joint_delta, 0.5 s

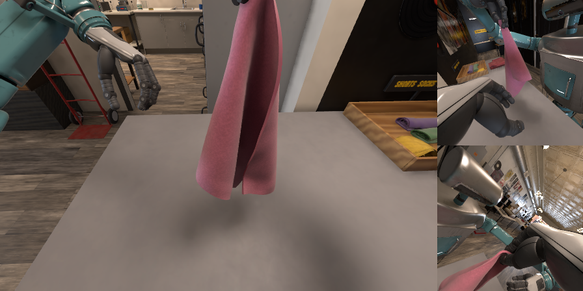R joints 121 18 -57 63 145 -97 -43, 414 -27 1287, -19 32 -93, -46 81 37, 0, tips 18 39 126, 22 51 126, 7 48 125. L joints 105 29 -60 57 126 -115 -31, 491 178 1118, -50 1 -87, 2 100 0, 40, tips 15 -19 124, 21 -74 126, 4 -75 125. Torso joints 229. Base. Head 0 43. Camera 184 0 1288, 73 0 -68, 0 -100 0

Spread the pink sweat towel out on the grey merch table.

R500500500499500499500501t501536481i497476487m497489493 L500500500500500500500501t500500500i500500500m500500501 B500500500
